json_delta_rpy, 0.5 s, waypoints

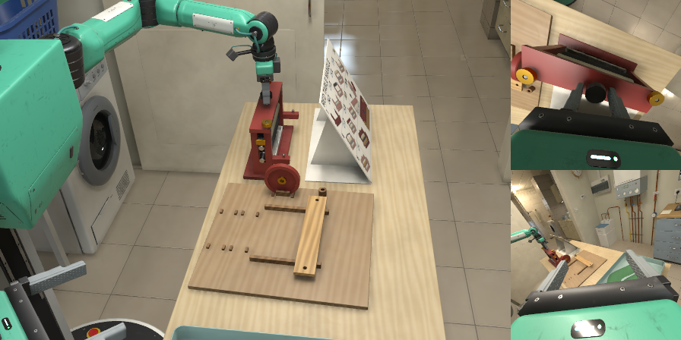R 430 -426 446, 69 71 -16, 70 -70 -11, 110. L 515 549 207, 0 0 -100, -15 99 0, 46. Base. Camera 737 -846 984, -15 79 -60, 99 14 -7

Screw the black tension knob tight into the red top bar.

{"right": {"position": {"x": -0.2, "y": -0.1, "z": -0.1}, "rotation": {"roll": 0.0, "pitch": -0.1, "yaw": 0.0}}, "left": {"position": {"x": -0.7, "y": -0.4, "z": 0.1}, "rotation": {"roll": 0.1, "pitch": -0.2, "yaw": 61.4}}, "base": {"forward": 0.0, "left": -0.2, "turn_left": 0.0}}
